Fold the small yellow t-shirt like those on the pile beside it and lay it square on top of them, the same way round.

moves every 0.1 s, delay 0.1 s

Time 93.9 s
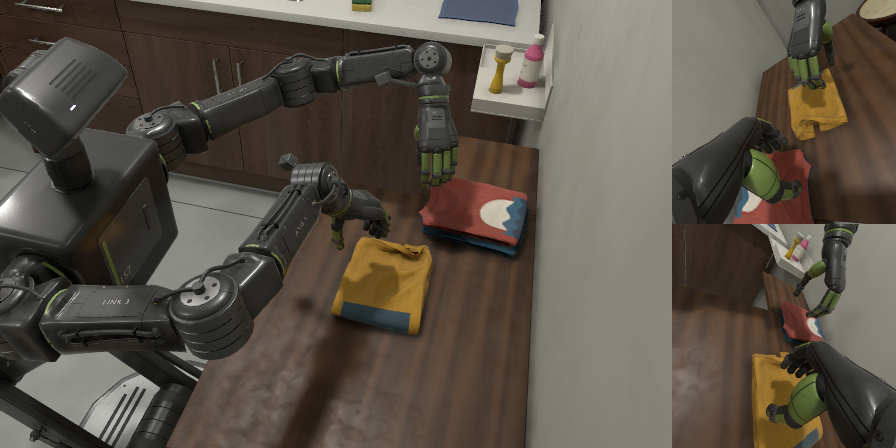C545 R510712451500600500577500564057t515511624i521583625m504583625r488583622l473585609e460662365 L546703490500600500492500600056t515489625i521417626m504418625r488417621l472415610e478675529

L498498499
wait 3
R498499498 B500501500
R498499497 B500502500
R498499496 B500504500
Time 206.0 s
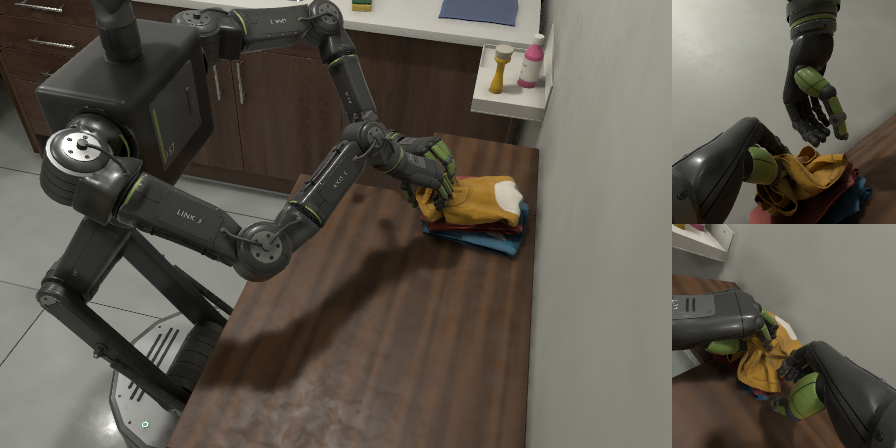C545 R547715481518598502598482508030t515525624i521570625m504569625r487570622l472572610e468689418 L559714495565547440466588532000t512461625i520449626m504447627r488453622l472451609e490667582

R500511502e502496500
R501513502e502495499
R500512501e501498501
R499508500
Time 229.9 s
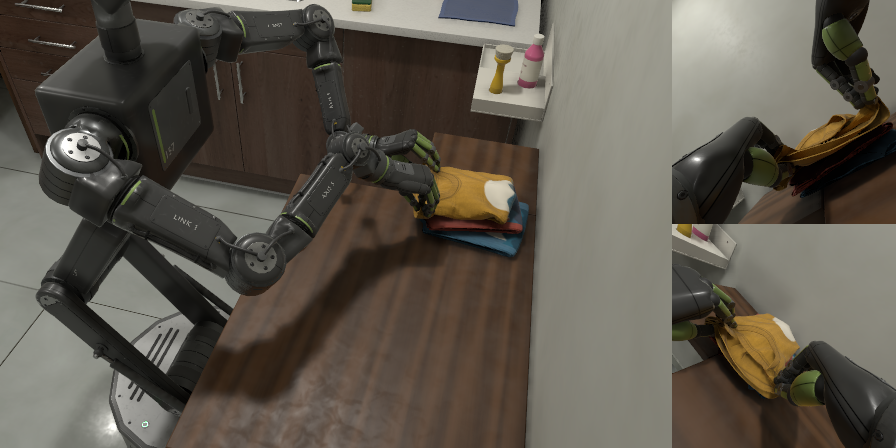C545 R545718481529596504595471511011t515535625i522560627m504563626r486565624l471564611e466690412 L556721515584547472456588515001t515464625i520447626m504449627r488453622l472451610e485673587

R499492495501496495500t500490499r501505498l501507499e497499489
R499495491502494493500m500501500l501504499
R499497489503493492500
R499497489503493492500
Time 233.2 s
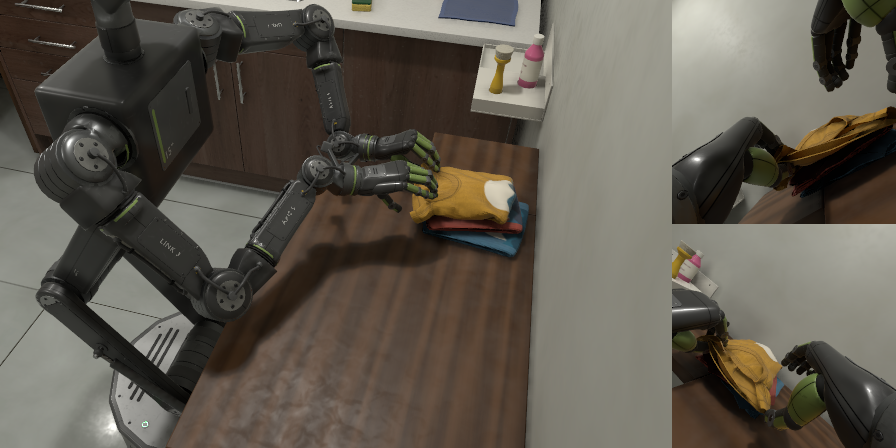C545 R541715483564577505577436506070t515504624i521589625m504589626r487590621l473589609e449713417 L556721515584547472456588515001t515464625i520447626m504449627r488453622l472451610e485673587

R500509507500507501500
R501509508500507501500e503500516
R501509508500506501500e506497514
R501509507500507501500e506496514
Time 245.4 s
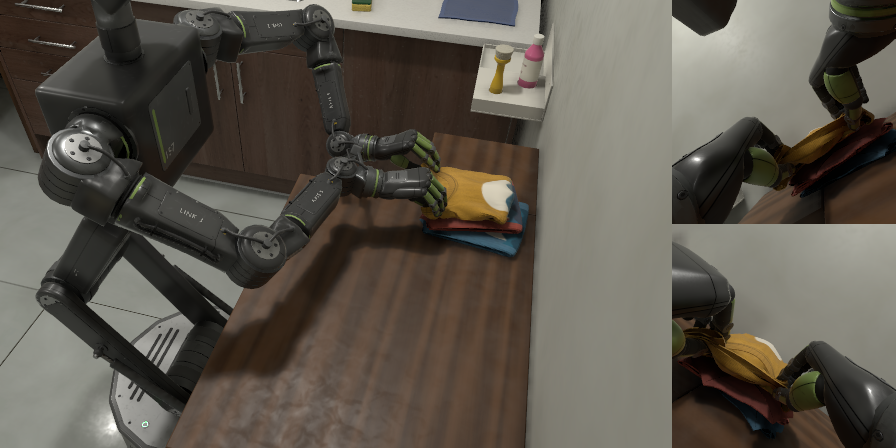C545 R554722486567574496574433496003t515535626i519554626m504552627r487547622l472549609e465696422 L556721515584547472456588515001t515464625i520446626m504449627r488453622l472451610e485673587

R497489499 L500491498500498502500
R496486499501500501500e504493498 L501489498501498501500
R496485499e504492498 L501488497501498501500
R497485499e504493499 L501488497500498501500
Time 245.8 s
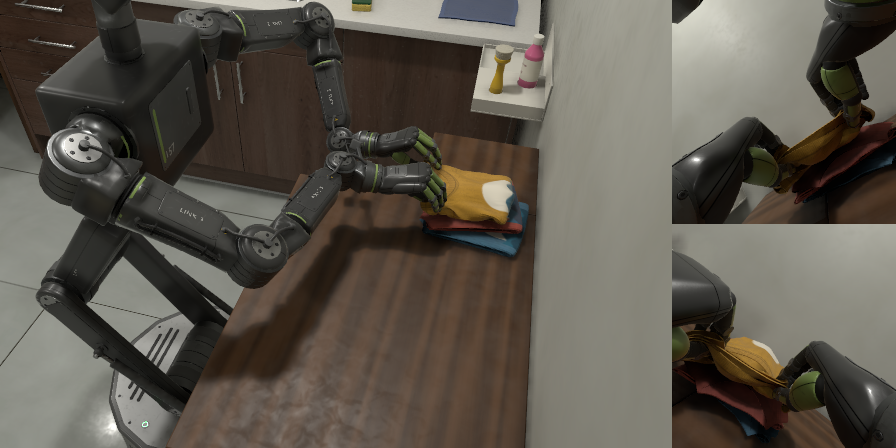C545 R554717486566575497575434496003t515535626i519554626m504552627r487547622l472549609e466694420 L557718514584549475453587514001t515464625i520447626m504449627r488453622l472451610e485671588

R497486499500500501500 L501488497500498501500
R498486500 L502489498500498501500
R500485500e506488499 L503489498501498501500
R500485499e508484498 L504489498501498501500
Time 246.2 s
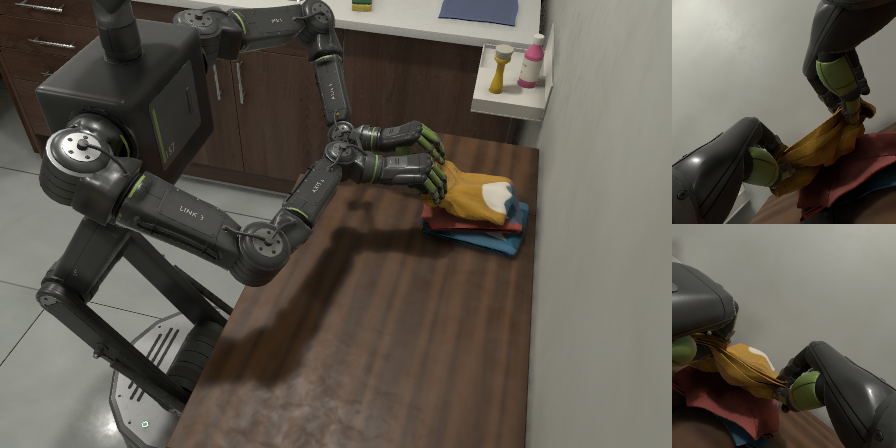C545 R553712486565576496575434496003t515535626i519554626m504552627r487547622l472549609e468690419 L558713514583551478451586513001t515464625i520447626m504449627r488453622l472451610e485669588

R500484498500500501500e507485498 L504488498500498501500
R500485499e505488499 L504489497500498501500
R500485499 L504489497500498501500
R500485499 L503489497500498501500
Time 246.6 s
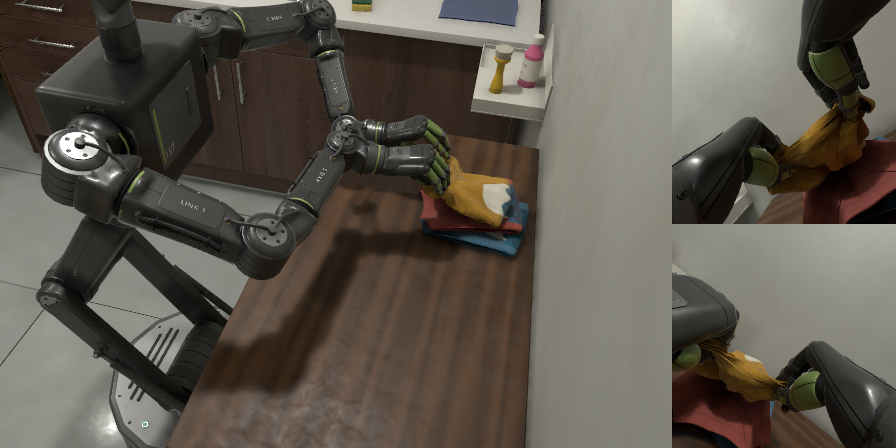C545 R554706486565576496576435496003t515535626i519554626m504552627r487547622l472549609e470685418 L560709513583552481449585512001t515464625i520447626m504449627r488453622l472451610e486667587

R500485499e504489499 L503490498
R500490499e504489499 L502493498501499500500
R499496499
L498499499500500500500
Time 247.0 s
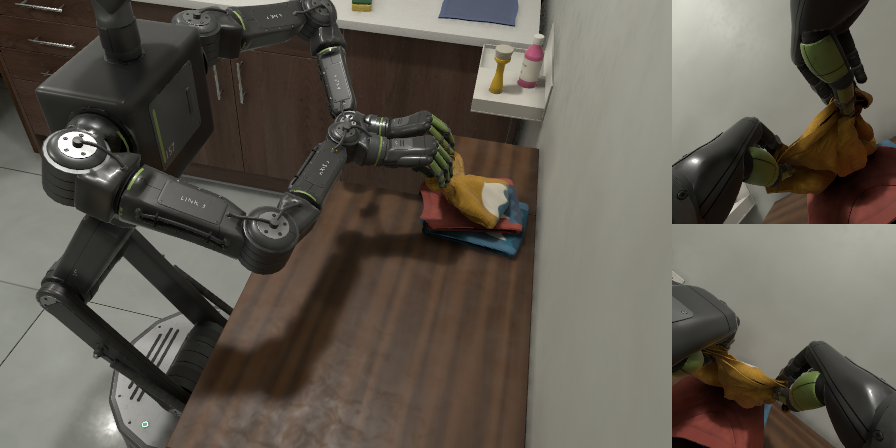C545 R555702485565576496576435496003t515535626i519554626m504552627r487547622l472549609e471682418 L562707512583553482448585512001t515464625i520447626m504449627r488453622l472451610e486666587

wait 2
L499498499
R499499496 L500498497 B500500502
R499499493500501500500 L500499494500501500500 B500500505
R498498490500502500500 L500499490500502500500 B500500508
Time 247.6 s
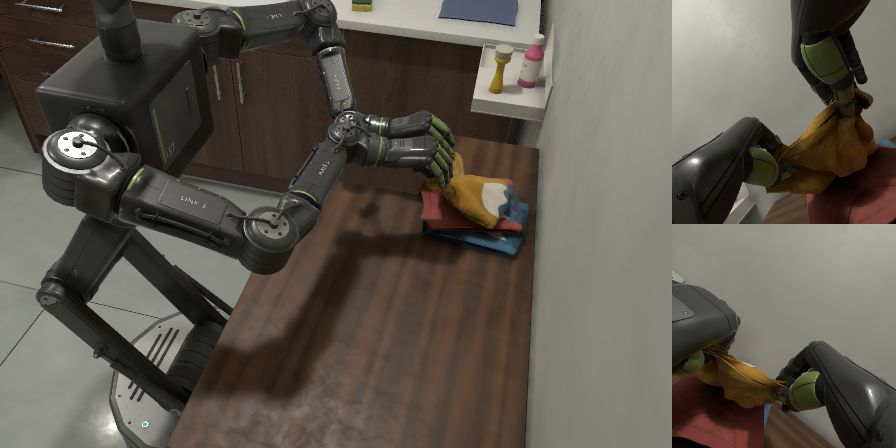C545 R555702485565576496576435496003t515535626i519554626m504552627r487547622l472549609e472682417 L562707512583553482448585511001t515464625i520447626m504449627r488453622l472451610e486666587

R498498487500503500500 L501499486500503500500 B500500511
R499499484500503500500 L501499483500503500500e509499489 B500500514
R498499482500503500500 L502498482500503500500 B500500517
R498498479500504500500 L502498479500504500500 B500500519
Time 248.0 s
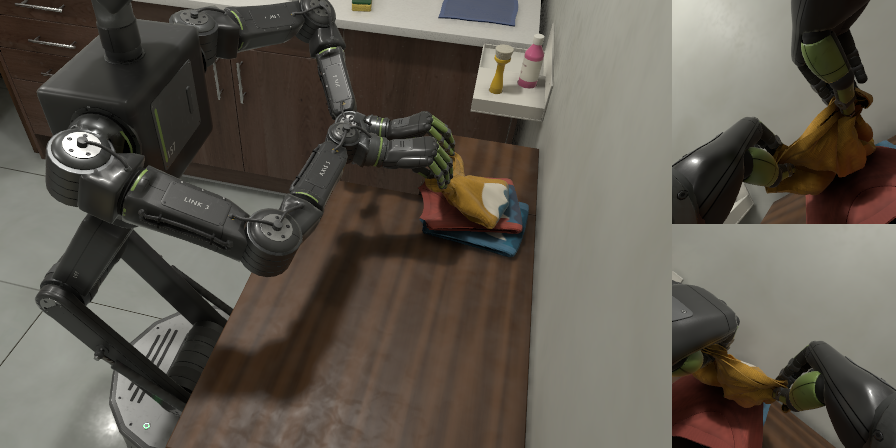C545 R555702485565576496576435496003t515535626i519554626m504552627r487547622l472549609e473682416 L562707512583553482448585512001t515464625i520447626m504449627r488453622l472451610e485666587

R498498478500504500500 L502498477500504500500 B500500521
R498499478500504500500e498498487 L502498476500504500500 B500500522
R498499477500505500500 L502499476500504500500 B500500522
R498498477500505500500 L503499476500504499500 B500500521
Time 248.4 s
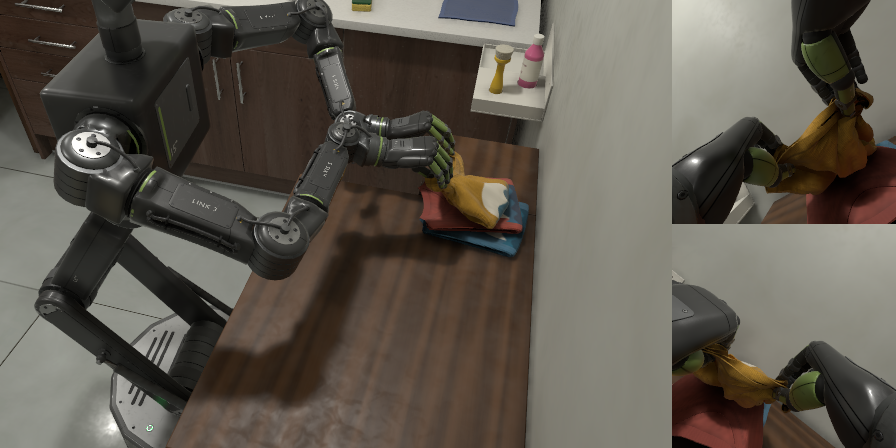C545 R554702485564576496576435496003t515535626i519554626m504552627r487547622l472549609e477682415 L562707512583553482448585511001t515464625i520447626m504449627r488453622l472451610e482668587

R498499477500504500500 L503499477500504499500e511500485 B500500521
R498499478500504500500 L502498477500504500500 B500500520
R499499480500504500500 L502498480500504500500 B500500518
R499499484500503500500 L501499482500504500500 B500500516
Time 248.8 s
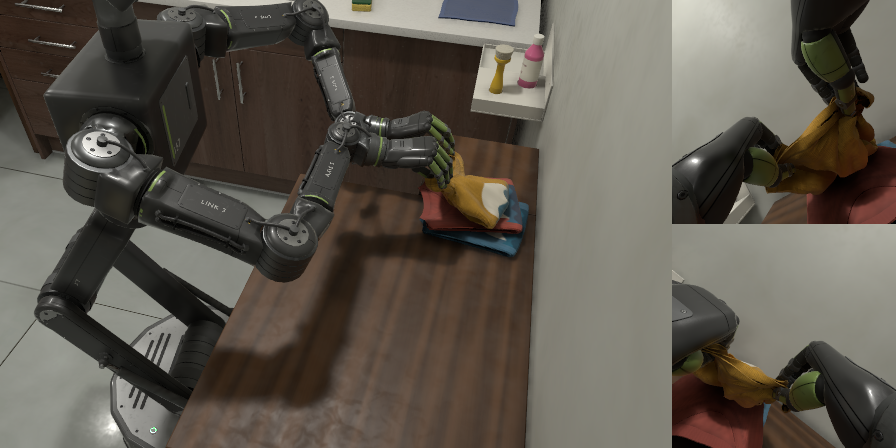C545 R554702485564576496576435496003t515535626i519554626m504552627r487547622l472549609e480683414 L562707512583553482448585511001t515464625i520447626m504449627r488453622l472451610e480668586

R499499486500502500500 L501499486 B500500513
R498498489500502500500 L500498489500502500500 B500500510
R498498491e500497495 L500498491 B500500507
B500500504
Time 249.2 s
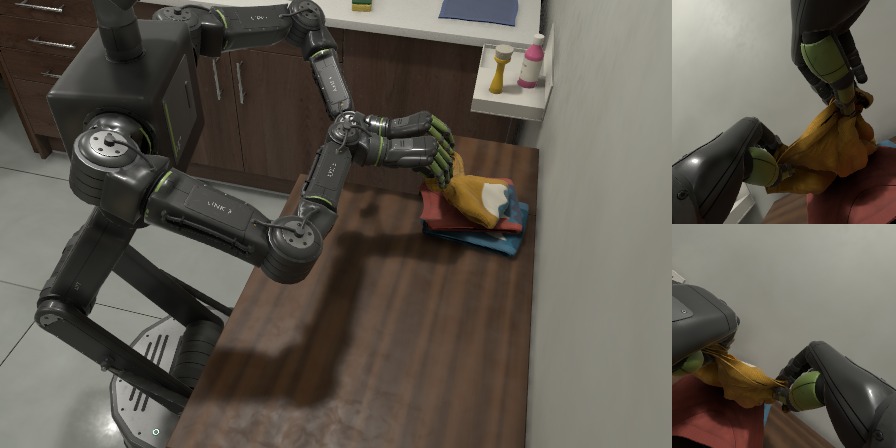C545 R554702485564576496576436496003t515535626i519554626m504552627r487547622l472549609e482683414 L562707513583553482448585511001t515464625i520447626m504449627r488453622l472451610e479669586

L499499498
hold
R499499499
hold
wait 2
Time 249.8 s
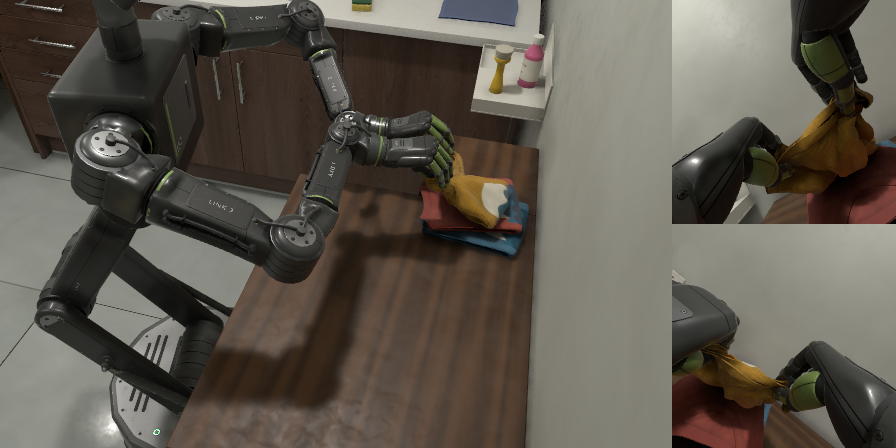C545 R554702485564576496576436496003t515535626i519554626m504552627r487547622l472549609e482682414 L562707512583553482448585511001t515464625i520447626m504449627r488453622l472451610e479669586

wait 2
R505490498 L505491498
R511482497 L510483497500499501500
R514478496 L512479496
R514479496501499500500 L512480496501499501500
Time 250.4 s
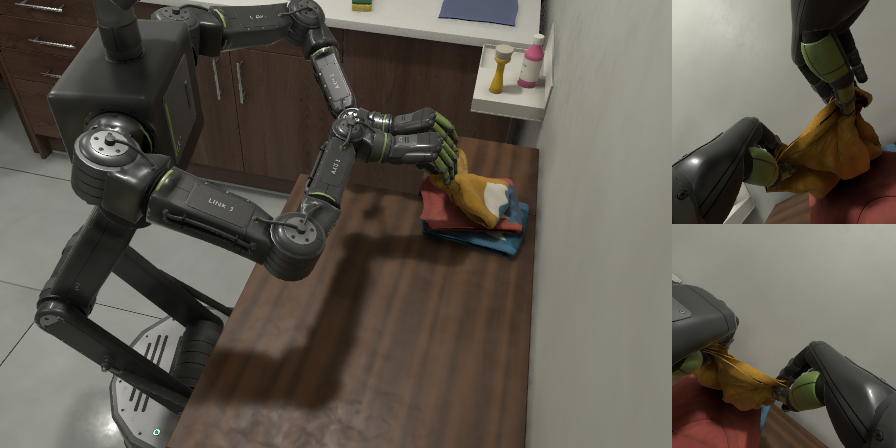C545 R558698485564576496576436496003t515535626i519554626m504552627r487547622l472549609e483679414 L565703512583554483447584511001t515464625i520447626m504449627r488453622l472451610e480666585

R514478496 L513479496501498501500e506488494
R513479495 L512480496e507488492
R513479496 L512480496500499501500e506488493
R514479496 L511481496500499501500e505488494
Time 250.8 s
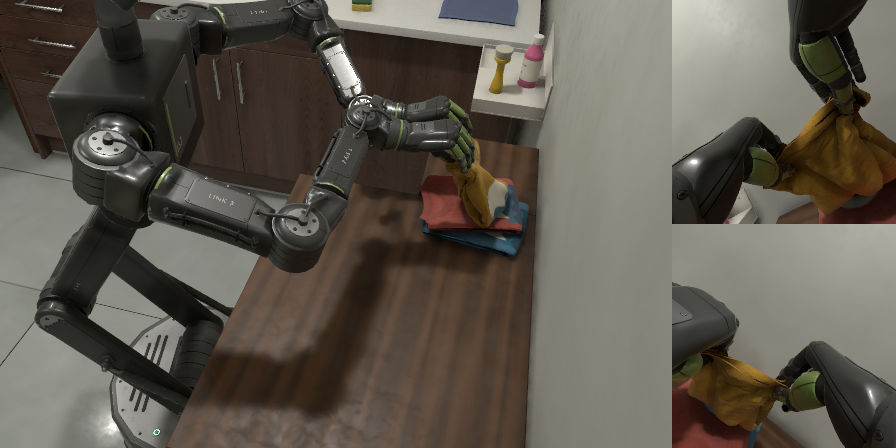C545 R565689483564577497577436497003t515535626i519554626m504552627r487547622l472549609e485674414 L571694511582555485446583510001t515464625i520447626m504449627r488453622l472451610e482661583

R513482497500499500500 L511483497e505492493
R513485497 L511486498500499500500
R513487497 L510487497500499500500
R512487497 L510487498500499500500
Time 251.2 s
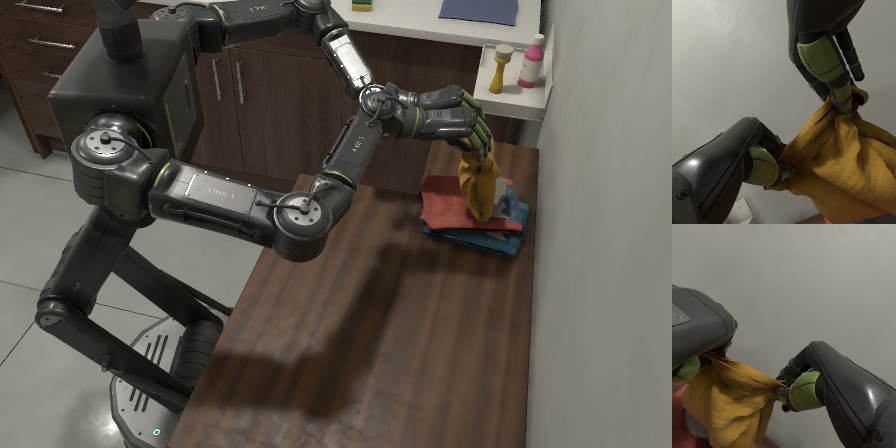C545 R571682482564577498577436497003t515535626i519554626m504552627r487547622l472549609e486670416 L576688510582556486445583509001t515464625i520447626m504449627r488453622l472451610e484658580

R512486497e503489505 L510487498501499501500
R512486497500499499500 L509487498
R512486497 L509487497500499500500
R513487497 L510488497
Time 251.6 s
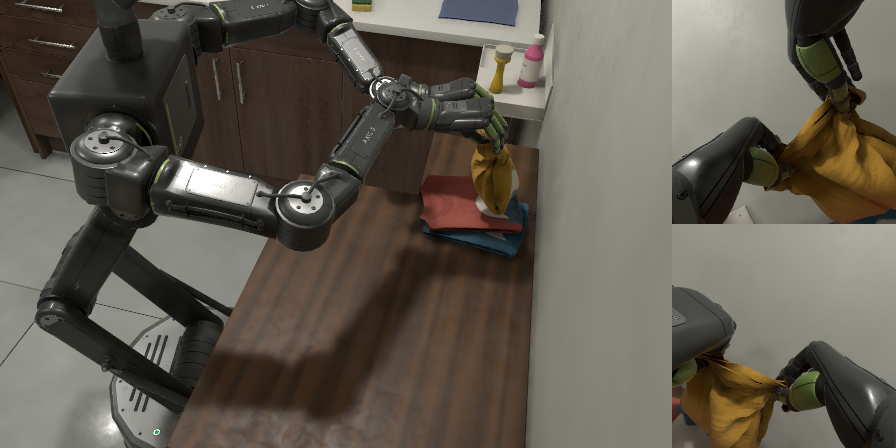C545 R577677481564577498577436498003t515535626i519554626m504552627r487547622l472549609e487666418 L581683509581557487444582509001t515464625i520447626m504449627r488453622l472451610e485655578

R513486497501499500500 L510487497500499500500
R511488497 L509487498500498500500
R506491498 L505492498500499500500
hold
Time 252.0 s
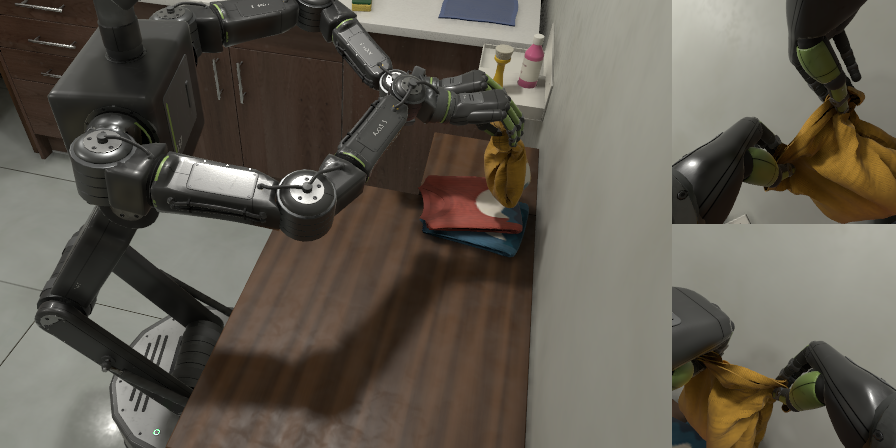C545 R583672481564577499577436498003t515535626i519554626m504552627r487547622l472549609e488663420 L586678508581557488444582508001t515464625i520447626m504449627r488453622l472451610e487653575

hold
hold
hold
hold
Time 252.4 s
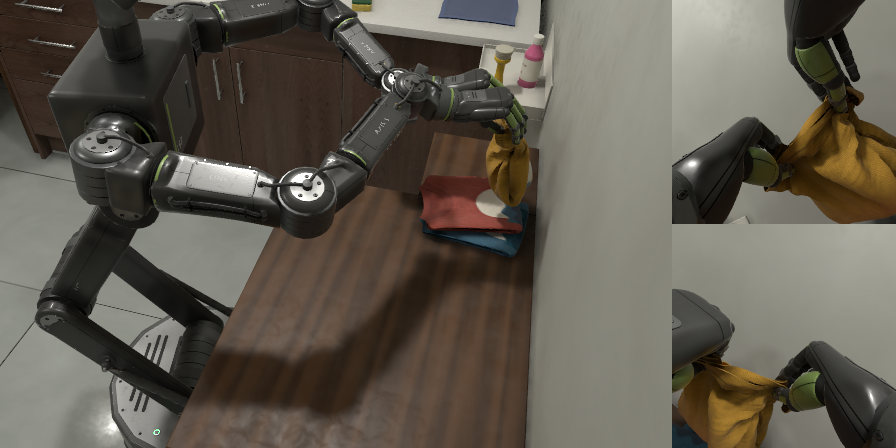C545 R583672481564577499576436498003t515535626i519554626m504552627r487547622l472549609e488663420 L586678508581557488443582508001t515464625i520447626m504449627r488453622l472451610e487653575

hold
hold
hold
hold
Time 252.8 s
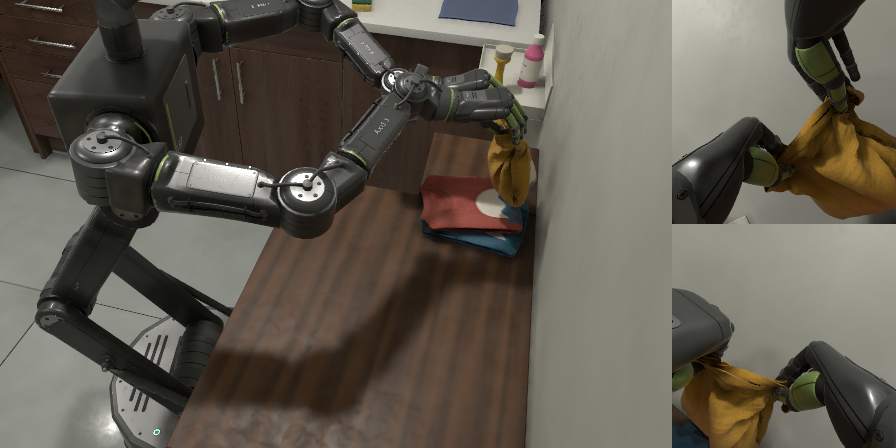C545 R584672481564577499576436498003t515535626i519554626m504552627r487547622l472549609e488663420 L586678508581557488443582508001t515464625i520447626m504449627r488453622l472451610e487653575

hold
hold
hold
hold
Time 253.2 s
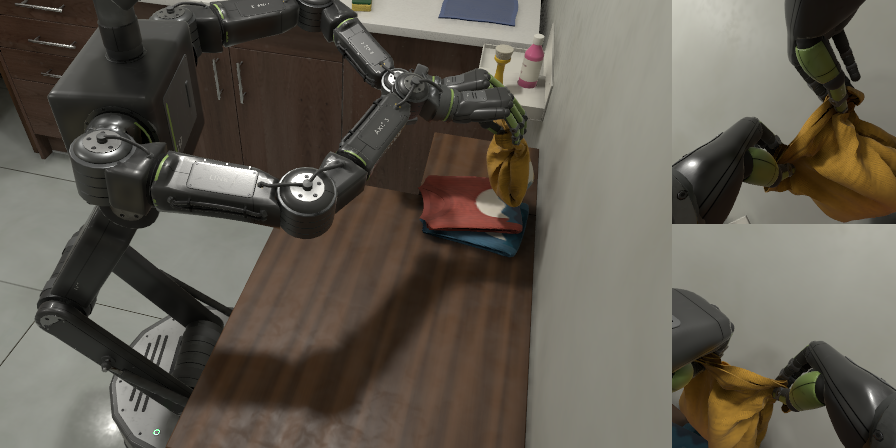C545 R584672481564577499577436498003t515535626i519554626m504552627r487547622l472549609e488663420 L586678508581557488443582508001t515464625i520447626m504449627r488453622l472451610e486653575

hold
hold
hold
R503504500 L503502500e502501496
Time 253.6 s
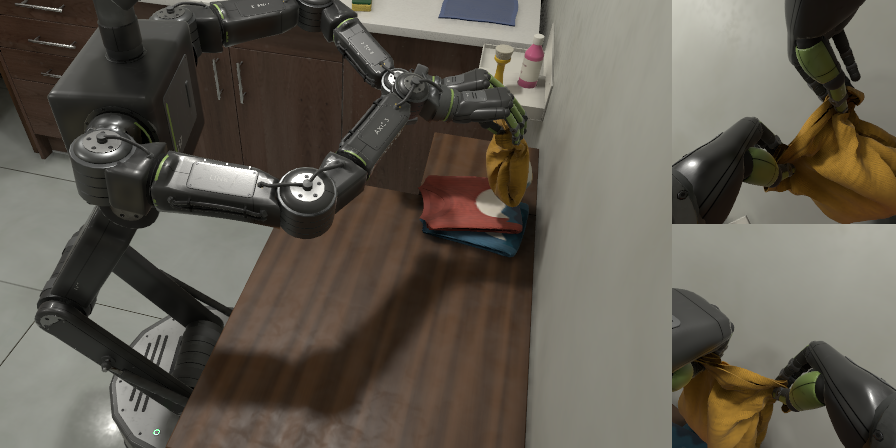C545 R584672481564577499577436498003t515535626i519554626m504552627r487547622l472549609e488663420 L586678508581557488443582508001t515464625i520447626m504449627r488453622l472451610e486653575

R507510500 L506506501500500499500e504504493
R509513501 L508509501
R509513501 L508509501500500499500
R508511501 L508506501
